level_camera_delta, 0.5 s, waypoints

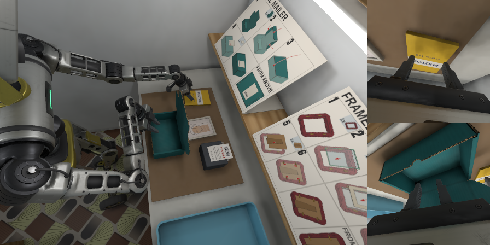R -59 741 368, 55 84 -3, 5 0 100, 34. L 122 808 636, 51 86 6, -12 0 99, 63. Base. Camera 865, 9 88 47, 100 -10 0

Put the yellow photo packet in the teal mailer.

R500500500 L500538500500501501500 B500500500
